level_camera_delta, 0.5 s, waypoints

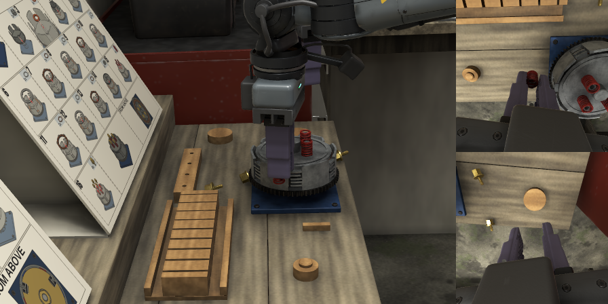R 115 349 1119, 0 100 0, -22 0 98, 29. L 50 379 829, 0 100 0, 25 0 97, 16. Base. Camera 468, -2 40 92, 100 5 0

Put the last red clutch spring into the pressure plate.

R500500500 L502452547500531499497 B500500500
